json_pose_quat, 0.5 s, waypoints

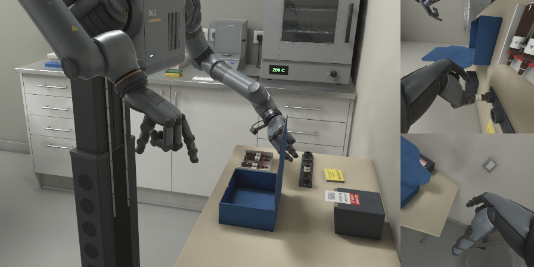R 354 -388 281, 0 0 -100, 100 0 0, 71, tips 17 -13 122, 29 105 124, 6 44 75, -13 40 67. L 477 180 88, 76 -14 -63, -3 97 -25, 16, tips 17 -24 124, 26 -69 125, 6 -44 75, -13 -40 66. Base. Camera 757 -1067 613, -41 85 -35, 90 44 1
{"right": {"position": [0.354, -0.388, 0.281], "rotation": [0.000, -0.707, -0.707, 0.000], "gripper": 0.071, "thumb": [0.017, -0.013, 0.122], "index": [0.029, 0.105, 0.124], "middle": [0.006, 0.044, 0.075], "ring": [-0.013, 0.040, 0.067]}, "left": {"position": [0.477, 0.180, 0.088], "rotation": [0.416, -0.069, 0.900, -0.109], "gripper": 0.016, "thumb": [0.017, -0.024, 0.124], "index": [0.026, -0.069, 0.125], "middle": [0.006, -0.044, 0.075], "ring": [-0.013, -0.040, 0.066]}, "base": [0.000, 0.000, 0.000]}

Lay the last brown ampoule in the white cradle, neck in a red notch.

{"right": {"gripper": 0.070, "index": [0.029, 0.105, 0.123], "ring": [-0.013, 0.040, 0.066]}, "left": {"position": [0.522, 0.181, 0.050], "rotation": [0.436, -0.066, 0.892, -0.104], "thumb": [0.016, -0.023, 0.124], "index": [0.025, -0.070, 0.125], "middle": [0.006, -0.044, 0.074]}}
